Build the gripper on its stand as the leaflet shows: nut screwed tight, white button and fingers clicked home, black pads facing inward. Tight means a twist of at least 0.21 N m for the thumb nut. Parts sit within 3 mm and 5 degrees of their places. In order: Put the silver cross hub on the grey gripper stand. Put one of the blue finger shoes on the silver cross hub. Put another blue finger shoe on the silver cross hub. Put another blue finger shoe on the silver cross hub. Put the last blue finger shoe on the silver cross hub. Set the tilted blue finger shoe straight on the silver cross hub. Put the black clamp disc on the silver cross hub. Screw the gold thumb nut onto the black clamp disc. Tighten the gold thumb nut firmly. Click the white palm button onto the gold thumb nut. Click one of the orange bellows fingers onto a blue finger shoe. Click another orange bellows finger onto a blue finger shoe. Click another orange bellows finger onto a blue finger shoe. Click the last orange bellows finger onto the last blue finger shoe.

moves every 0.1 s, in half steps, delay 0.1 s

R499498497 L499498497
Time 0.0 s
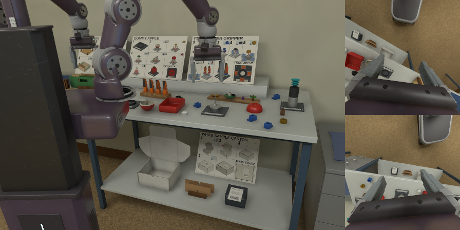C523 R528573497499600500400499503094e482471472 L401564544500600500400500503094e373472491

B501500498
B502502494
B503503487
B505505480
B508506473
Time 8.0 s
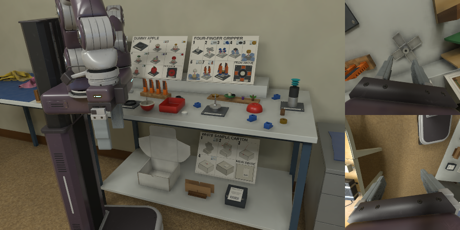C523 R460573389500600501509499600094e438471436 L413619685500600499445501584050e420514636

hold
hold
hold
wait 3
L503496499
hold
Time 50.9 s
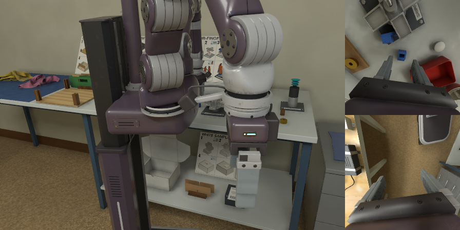C523 R524573342500600501512499599094e504471390 L527625601500600500412500453050e519503578

hold
L500516500502498501495
L501536503502496501492
L501552503500496500500
L501556503500496500500
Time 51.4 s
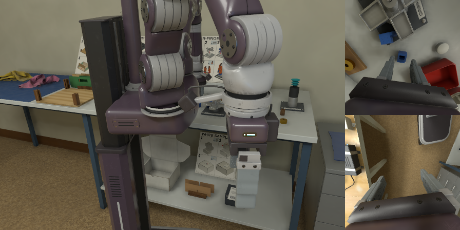C523 R524573342500600501512499599094e504471390 L527633602500600500413500450042e520509580

L500542500
L500522500
L500508500
hold
hold
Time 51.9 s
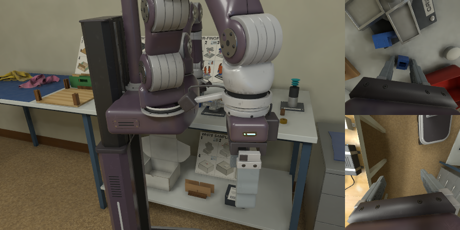C523 R524573342500600501512499599094e504471390 L527638602500600500413500450042e521514583

L498498499500500500460
L498498499500500500460
L501498498500500500469
hold
hold
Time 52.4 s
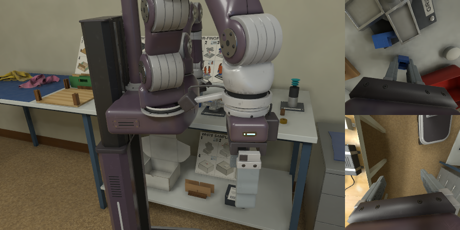C523 R524573342500600501512499599094e504471390 L527638602500600500413500450025e521514582

hold
L498490499
L499478497500502500500
L498458480500512500500
L499440458500526500500
L510438427500548500500
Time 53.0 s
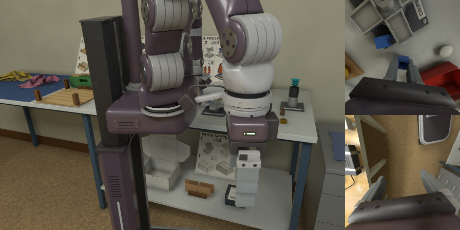C523 R524573342500600501512499599094e504471390 L527630598500600501409500458025e521506578

L522446404497566501500
L545458399497580501500
L567472408498582499500
L572492429498572499500
L567506451497556501500
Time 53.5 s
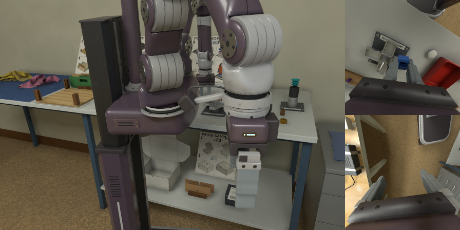C523 R525573342500600501512499599094e504471390 L540621575500600501403500523025e532495563

L542514474497532501500
L518516489498514499500
L505512497
hold
hold
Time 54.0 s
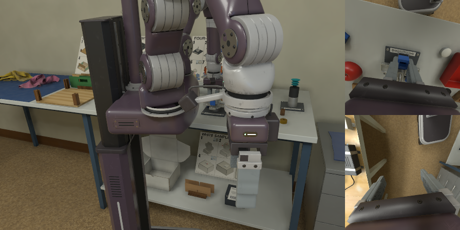C523 R524573342500600501512499599094e504471390 L545624571500600500407500537025e538498562

hold
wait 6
L497500501
L497504501
L497508501
L500510500
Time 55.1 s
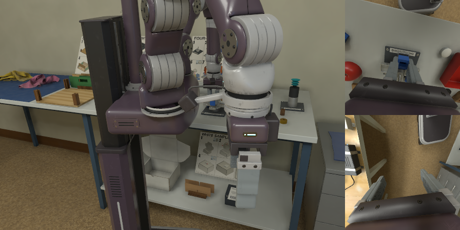C523 R525573342500600501512499599094e504471390 L545625571500600500407500537025e538499563

L500510500
L500510500
L498510499
L498508499
L498506499
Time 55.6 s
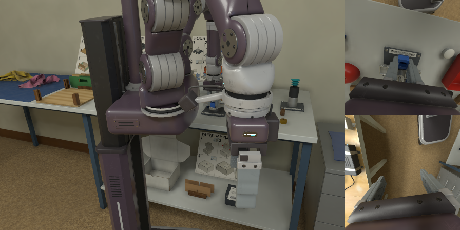C523 R525573342500600501512499599094e504471390 L545627572500600500407500537025e539501564

L498498499500500500500
hold
hold
hold
hold
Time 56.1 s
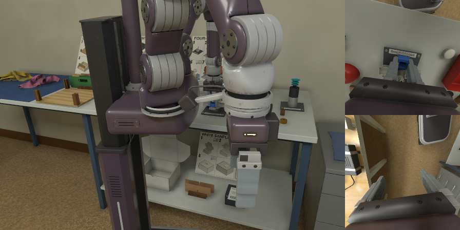C523 R525573342500600501512499599094e504471390 L545627572500600500407500537025e539501564

hold
L498500499500500500511
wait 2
L500498500
hold
Re502500501 L500486500e489490488
L498472499
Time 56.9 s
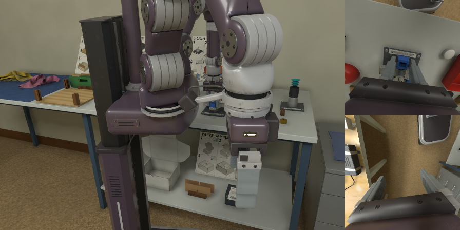C523 R525573342500600501512499599094e504471390 L545627571500600500407500537036e538501563

L498446499
L499420502
L499406502
L498402499
L498402499
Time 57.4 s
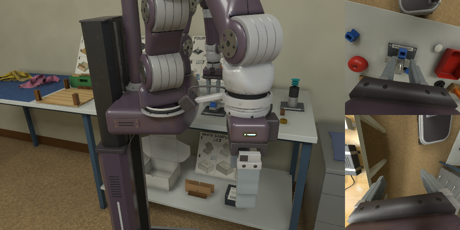C523 R524573342500600501512499599094e504471390 L545604571501600501407500537036e529484552

L500408500
L499428502
L499454502
L499476502
hold
